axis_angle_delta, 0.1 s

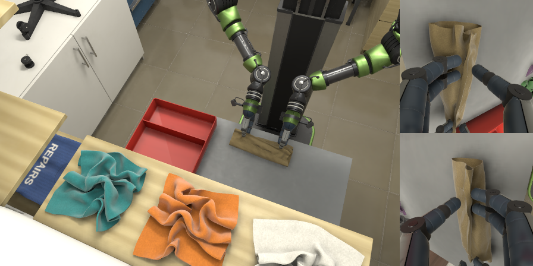R 346 -103 65, 50 2 -87, -87 1 -50, 14, tips 0 -16 145, 12 15 146, -12 14 146. L 350 54 72, 50 -2 -86, 86 1 50, 14, tips 0 16 145, 12 -15 147, -12 -15 146. Base. Camera 951 33 1183, -42 -24 -88, -38 92 -8

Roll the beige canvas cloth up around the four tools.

right position: 0.1 -0.1 0.2; gripper: 1.9; thumb: 0.0 -0.2 0.0; index: 0.0 0.2 0.0; middle: 0.0 0.2 0.0
left position: 0.0 0.0 0.1; gripper: 1.7; thumb: 0.0 0.2 0.0; index: 0.0 -0.2 0.0; middle: 0.0 -0.2 0.0
base: 0.0 0.0 0.0
